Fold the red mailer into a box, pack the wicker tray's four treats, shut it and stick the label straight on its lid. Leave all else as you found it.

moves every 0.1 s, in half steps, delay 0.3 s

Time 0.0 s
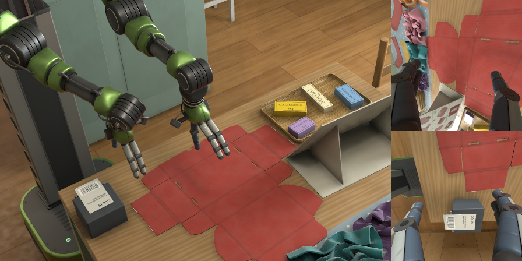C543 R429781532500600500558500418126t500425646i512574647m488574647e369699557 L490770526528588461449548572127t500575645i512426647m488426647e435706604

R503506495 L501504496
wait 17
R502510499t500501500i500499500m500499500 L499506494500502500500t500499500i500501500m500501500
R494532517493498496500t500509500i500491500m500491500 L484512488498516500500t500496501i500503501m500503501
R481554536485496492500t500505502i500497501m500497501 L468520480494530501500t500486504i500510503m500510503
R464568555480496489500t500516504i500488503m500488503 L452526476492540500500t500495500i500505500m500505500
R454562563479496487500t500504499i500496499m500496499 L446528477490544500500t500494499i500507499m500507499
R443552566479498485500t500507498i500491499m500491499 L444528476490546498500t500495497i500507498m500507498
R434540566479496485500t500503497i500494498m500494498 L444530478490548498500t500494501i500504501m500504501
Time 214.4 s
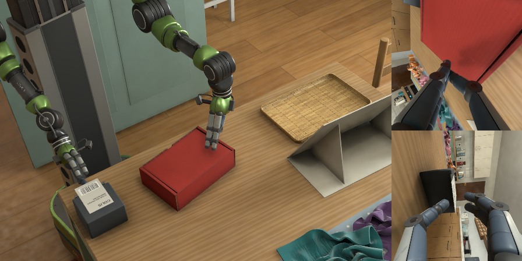C543 R393800530554500416500400500028t500477646i512522647m488522646e318726621 L493791555477578441536563569000t500483641i512480657m488478658e449730642

Lt500484486
Lt500483486
Rt500506500i500495500m500496500 Lm500503500
hold
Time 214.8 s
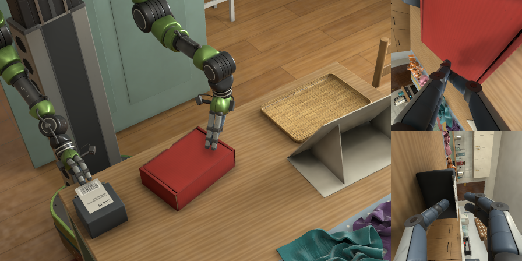C543 R396801526553499415500400501028t500477646i512522647m488522646e322728619 L493791555477578441536563569000t500482641i512480657m488478658e449730642

Ri500495500m500495500 Lt500484487
Rt500506500i500495500m500495500
Rt500506500i500495500m500495500 Lt500484488
Rt500506500i500495500m500495500 Li500506498
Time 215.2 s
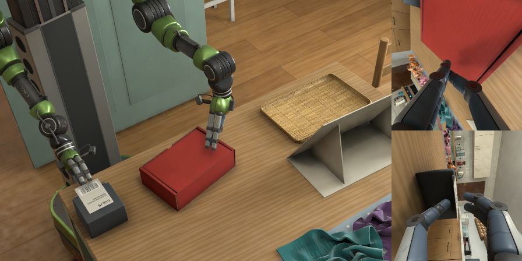C543 R396801526553500415500400500022t500481646i512519647m488520646e322728619 L493791555477578441536563569000t500482641i512480657m488478658e449730642

Rt500506500i500495500m500495500
Rt500506500i500495500m500495500 Lt500484487i500506499
Rt500506500i500495500m500495500
Ri500495500m500495500
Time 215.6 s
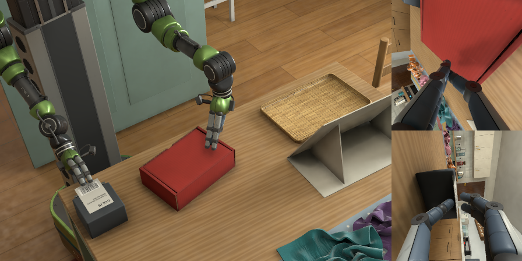C543 R396801526553500415500400500010t500487646i512514647m488514646e322728619 L493791555477578441536563569000t500482641i512480657m488478658e449730642

Ri500495500m500495500
Rt500502499i500499499m500499499 Lt500484486
Rt500506497i500497498m500498498
Rt500509495i500495497m500496497
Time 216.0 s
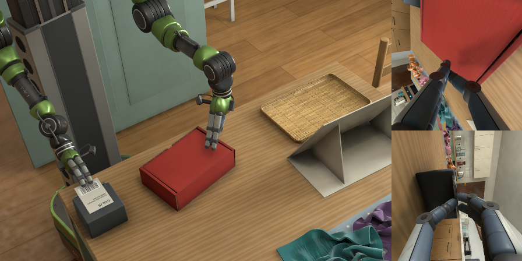C543 R396801526553500415500400500000t500493646i512509647m488509647e322728619 L493791555477578441536563569000t500482641i512480657m488478658e449730642

Rt500509495i500494497m500494497
Rt500508496m500494498 Lt500484487
hold
Lt500484488
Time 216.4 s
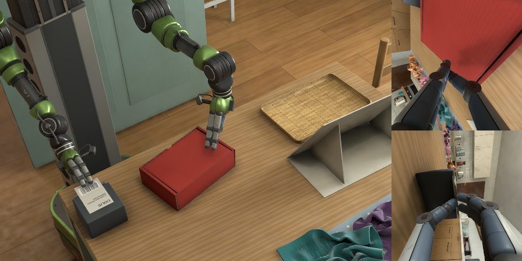C543 R396801526553500415500400500000t500494645i512508647m488508646e322728619 L493791555477578441536563569000t500482641i512480657m488478658e449730642

Ri500494498 Li500506498
R496502499
hold
Lt500484487m500503500
hold
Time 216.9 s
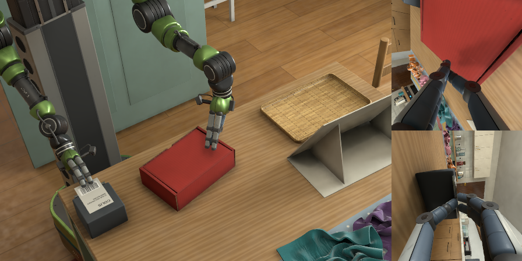C543 R396801526553500415500400500000t500495645i512508646m488508646e322728619 L493791555477578441536563569000t500482641i512479657m488478658e449730642

hold
R492480506 L500502498t500484486m500504500
R488458514
R490434516502500500500
R499424512504498501500 Lm500503500
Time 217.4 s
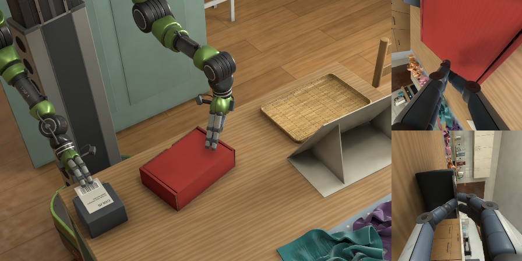C543 R396801526553500416500400501000t500495645i512508646m488508646e323728619 L493791555477578441536563569000t500482641i512479657m488477658e449730642

R525434508505494503500 Lt500484487m500502500
R550450506505492505500 Lm500503500
R580466509507492506500 L503506497t500484488m500504500
R600474512507492506500 Li500506498
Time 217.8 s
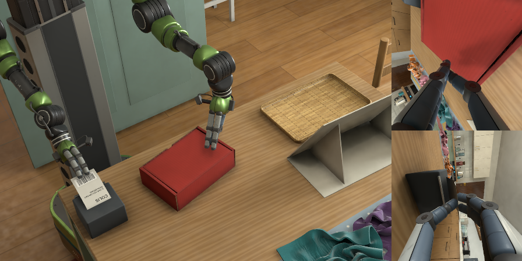C543 R394792529554501416500400499000t500495645i512508647m488508646e316724623 L493791555477578441536563569000t500481641i512479657m488477658e449730642

R617480518507492506500 Lt500484488i500506498
R626484523507492506500 Li500506498m500504500
R631486528507492506500
R630488532509490506500 Lt500484487
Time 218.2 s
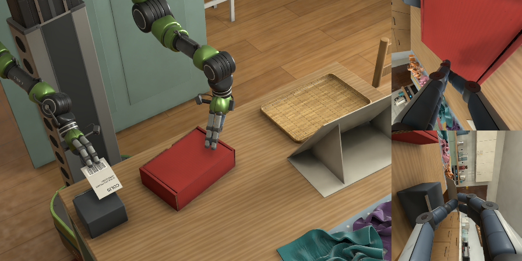C543 R405784531557506418504400496000t500495645i512508647m488508646e311725615 L493791555477578441536563569000t500481642i512479657m488477658e449730642

R625490535509490506500 Lm500503500
R621492538509490506500
R621492544509490506500 Lt500484488i500507498
R624492549509490506500 Lm500505500
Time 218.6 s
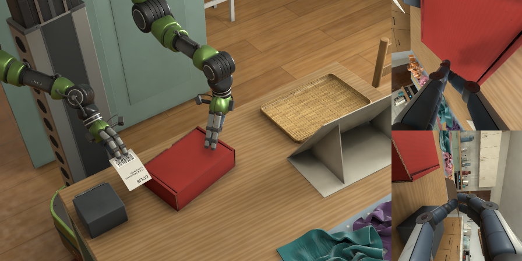C543 R427781536561511421507401492000t500495645i512508647m488508646e318730601 L493791555477578441536563569000t500481641i512479657m488477658e449730642

R623494551509490506500t500507497i500493497 Lt500484487
R616494549509492506500
R593496541509492506500 Li500507499m500502500
R567502531510492509500 Lt500484488i500507498
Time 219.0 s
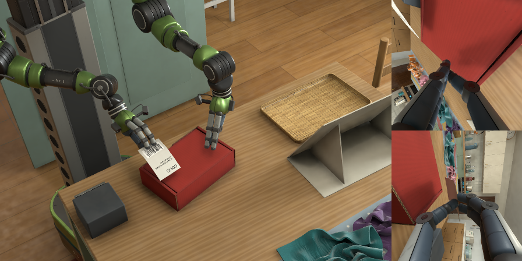C543 R447780543564517425511401488000t500495645i512508647m488508646e332734594 L493791555477578441536563569000t500481642i512479657m488477658e449730642

R534524521519492517500 Li500507498m500502500
R511546513527496523500 Li500507498m500504500
R496556509532498530500 Lt500485489i500507497
R492558508533500533500
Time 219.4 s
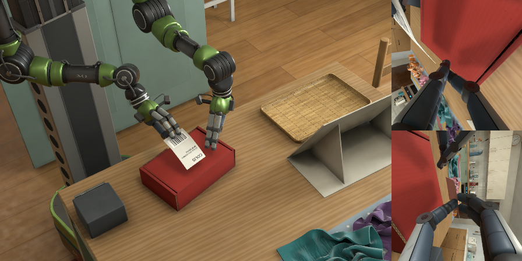C543 R464779551567522429516403484000t500495645i512508646m488508646e346735592 L493791555477578441536563569000t500480641i512479658m488476658e448730642

R494550507535500533500 Lm500503500
R495546505534500531500 Lt500487489i500502499m500506500
R497532503523500522500 Li500505499m500506500
R498518500514500512500 Li500504500
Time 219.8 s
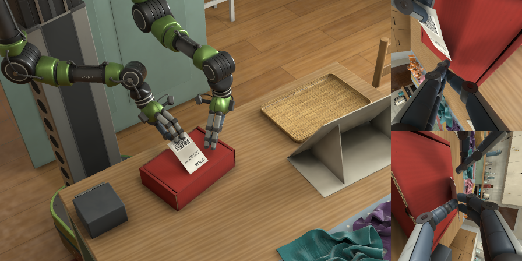C543 R465787554563543435531410469000t500495645i512508646m488508646e352735591 L493791555477578441536563569000t500478641i512479657m488475658e448730642

Li500504500
R500504498 Lm500505500
Lt500488490i500503500
Li500503501
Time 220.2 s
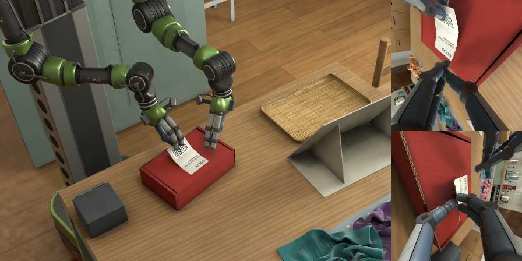C543 R464793555555561443543421457000t500495645i512508646m488508646e357735590 L493791555477578441536563569000t500477640i512479656m488473658e448730642

Li500504501m500506500
Li500504500
R502504499 Li500505500
Li500506499m500504500
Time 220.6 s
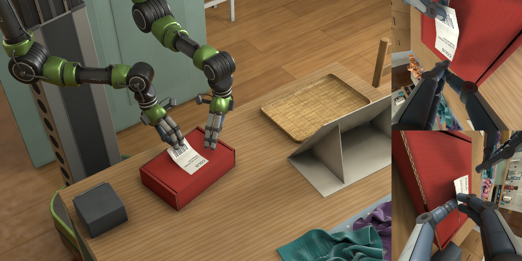C543 R464793555555562444543421456000t500495645i512508646m488508646e357735590 L493791555477578441536563569000t500477640i512477657m488473658e448730642

Li500504499
Lt500488491m500504500
Lm500506500
Lt500488490
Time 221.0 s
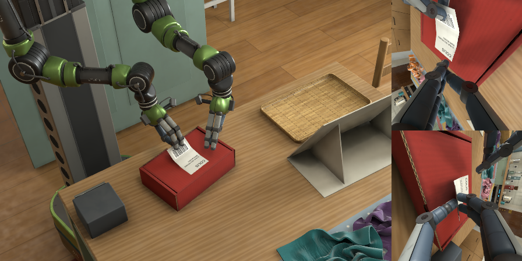C543 R464793555555562444543421456000t500495645i512508646m488508646e357735590 L493791555477578441536563569000t500478640i512477658m488474658e448730642

Lm500506499
L488508489t500489490i500504500
L463514473m500507499
L446522460m500510498
L444528458t500489491m500509498
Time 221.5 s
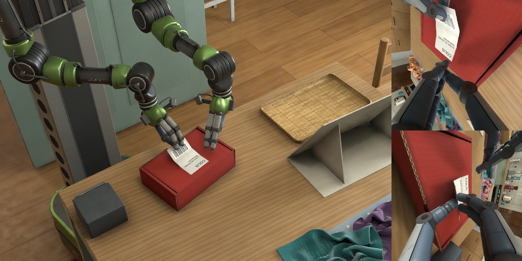C543 R464793555555562444543421456000t500495645i512508646m488508646e357735590 L493791555477578441536563569000t500477640i512477657m488473658e448730642

Rt500506498m500493497 L457532465i500504499
L470534472m500509498
L482534481i500504499m500507499
L492530490t500489492
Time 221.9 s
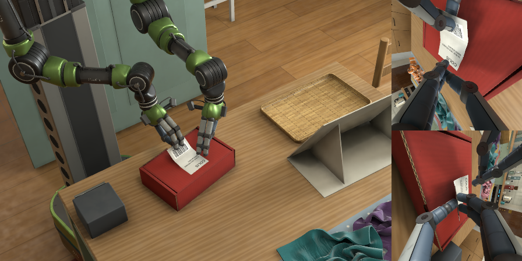C543 R464793555555561444543421456000t500495645i512508646m488508646e357735590 L487793551477578441536563569000t500477640i512476658m488476657e447730640

L499524496i500505499
L500516498i500505498m500511498
Li500505499m500508500
Li500506499m500511499
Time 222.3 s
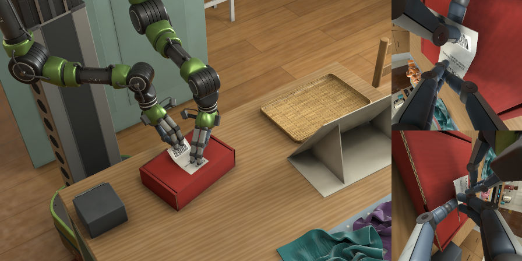C543 R464793555555562444543421456000t500495645i512508646m488508646e357735590 L481798547477578441536563569000t500476639i512477657m488477656e446730638

Lt500490491i500505500m500508500
hold
Lt500490492i500505500
Lm500509498
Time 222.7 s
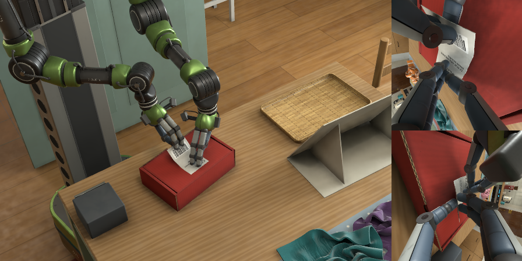C543 R464793555555561444543421456000t500494645i512508646m488508646e358735590 L481800547477577441536563569000t500476639i512477656m488475657e446730638

Lt500490492i500505500
Li500504501
Lm500509498
Li500504500m500510498
Li500503500m500508499
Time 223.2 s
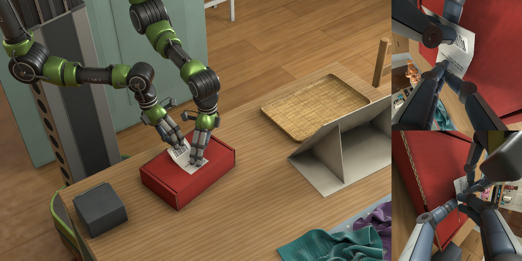C543 R464793555555561444543421456000t500494645i512508646m488508646e358735590 L481800547477577441536563569000t500476640i512477657m488476657e446730638

Lt500490492i500502500
Lm500507500
Rt500505498i500495498m500495498 L500506498t500490493i500505499m500511499
R503498497t500502499i500498499m500498499 L500510498i500506499m500508500
R503492497t500499500i500501500m500501500 L500512498i500506498
R503492497t500498500i500502500m500502500 L501512496t500489492i500506498
R503496497t500496500i500504500m500504500 L501512496i500505498m500508499
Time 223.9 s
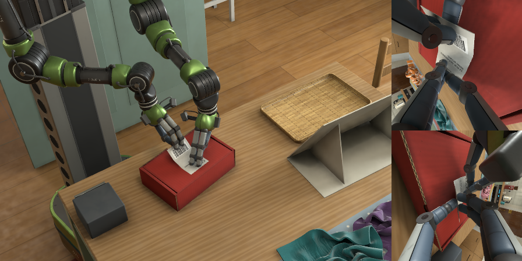C543 R464793555555561444543421456000t500494645i512508646m488508646e358735590 L481800547477577441536563569000t500477640i512473658m488476657e446730638

Rt500495500i500505500m500505500 L501510496502500500500t500490493i500507498m500508499
Rt500485499i500512500m500512500 L500510498i500508499
Rt500478499i500515500m500515500 Lt500491494i500510498m500510499
Rt500479498i500512500m500511500 Lt500492494i500508499
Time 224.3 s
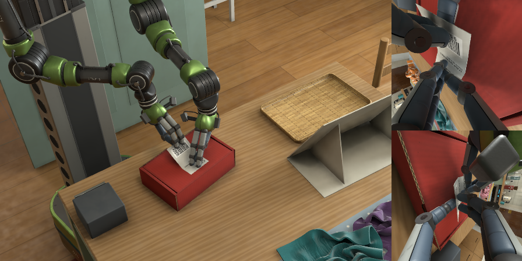C543 R464791555555562444543421456000t500492646i512510646m488510646e358735590 L481800547477577441536563568000t500475640i512474657m488474658e446730638

Rt500485498 Li500510499m500511498
Lt500493495m500511498
Rm500501500 Li500507500
Rt500499500 Li500507500
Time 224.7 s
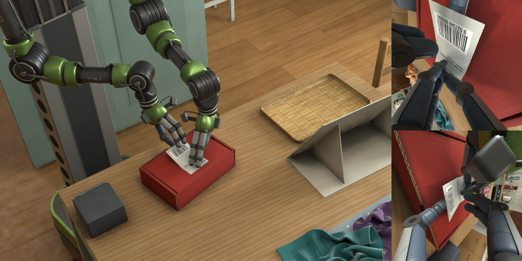C543 R464791555555561444543421456034t500472645i512523646m488523646e358735590 L481800547476577441536563568000t500474640i512474656m488473658e446730638

Rt500501500 Lm500512498
Rt500503501 Li500508500
Rt500504501 Lt500494494i500509500
Rt500505501 Li500507500m500512499
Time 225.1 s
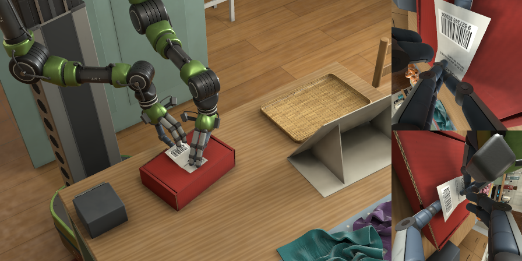C543 R464791555555561443542421456043t500465644i512526647m488525646e358735590 L481800547476577441536563568000t500474640i512474657m488474657e446730638

Rt500505501 Li500507500m500510500
Rt500505501 Li500508499m500512499
Lt500492494i500510499m500510500
R500504498t500503500 Li500508499
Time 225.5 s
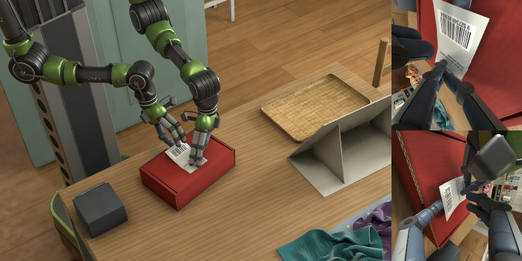C543 R464791555555561444543421456039t500469645i512526647m488525646e358735590 L481800547476577441536563568000t500475640i512473658m488475657e446729638

R492504506 Li500509498m500509499
R482502516 Lt500491494i500512497m500506500
R467498533 Li500514497
R451492541500498500500 Li500517497m500508499
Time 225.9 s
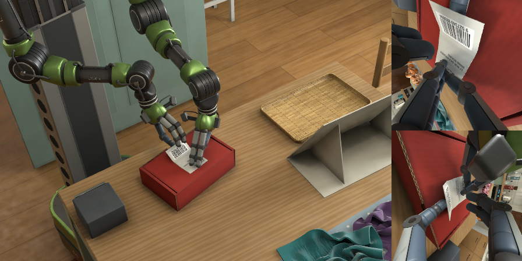C543 R464791555555561444543421456034t500474646i512526647m488525646e358735590 L481800547476577441536563568000t500476640i512474658m488474658e446730638

R429480520493496494500t500499500 Lt500492495i500519497m500507499
R412470483488494489500 Li500520497m500508498
R401466451483492484500 Li500522496m500510498
R398464438482490481500t500499500 Li500523496m500511498
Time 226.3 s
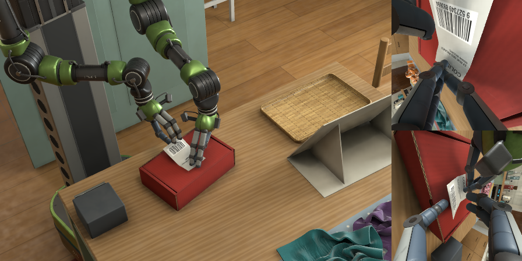C543 R459790559555561444543421456033t500475646i512526647m488525646e352735591 L481800547476577441536563568000t500475640i512475657m488473658e446730638

R396464436480490479500 Lt500493494i500524496m500511498
R402464439480490481500 Lt500492493i500526496m500511498
R430474458485494486500 Lt500493493m500509499
R466488477 Li500527495m500511499
